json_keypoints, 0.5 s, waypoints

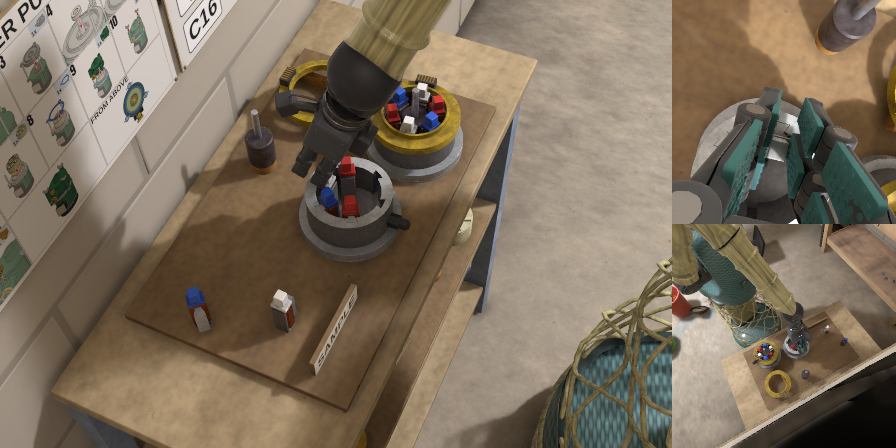R 683 -46 119, 33 -12 -94, -29 -96 2, 17. Camera 489 718 1105, 13 -56 -82, -99 -15 -5
{"arm": {"points": [643.5, -31.2, 231.1, 688.6, -28.4, 118.5, 678.1, -63.5, 119.3]}}

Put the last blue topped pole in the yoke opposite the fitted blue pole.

{"arm": {"points": [654.4, -12.5, 263.2, 701.9, -6.8, 150.4, 684.5, -53.2, 151.6]}}
